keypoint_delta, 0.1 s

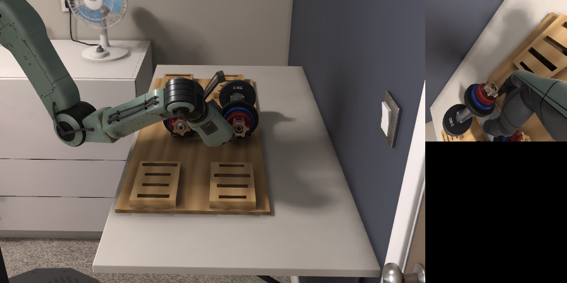R 28 624 1270, 9 26 96, 51 82 -27, 45, tips 20 13 149, 18 102 149, 8 52 89, -14 49 80. Base. Camera 738, 0 48 88, 100 -1 0

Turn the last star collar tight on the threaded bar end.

R504478501501504499497496502t500500500i502493501m500500500r500500500 B500500500
